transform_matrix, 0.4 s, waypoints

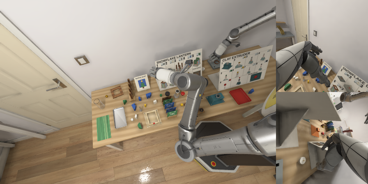R 533 -347 946, 41 9 -91, -19 98 1, 33, tips 13 17 134, 17 85 135, 6 47 80, -10 43 71. L 607 223 1259, 45 -52 -72, -82 -55 -11, 104, tips 9 10 133, 25 -112 135, 7 -113 135, -11 -113 131. Base. Camera 297 596 1853, 46 -25 -86, -68 -72 -15
right matrix: -0.892 -0.194 0.408 0.533 -0.173 0.981 0.087 -0.347 -0.417 0.007 -0.909 0.946; gripper: 0.033; thumb: 0.013 0.017 0.134; index: 0.017 0.085 0.135; middle: 0.006 0.047 0.080; ring: -0.010 0.043 0.071
left matrix: 0.341 -0.825 0.451 0.607 -0.648 -0.554 -0.523 0.223 0.681 -0.114 -0.723 1.259; gripper: 0.104; thumb: 0.009 0.010 0.133; index: 0.025 -0.112 0.135; middle: 0.007 -0.113 0.135; ring: -0.011 -0.113 0.131
base: 0.000 0.000 0.000

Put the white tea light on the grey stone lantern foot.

right matrix: -0.889 -0.193 0.416 0.545 -0.174 0.981 0.085 -0.348 -0.424 0.003 -0.906 0.840; ring: -0.010 0.043 0.072
left matrix: 0.341 -0.825 0.451 0.607 -0.647 -0.554 -0.524 0.223 0.682 -0.114 -0.723 1.259
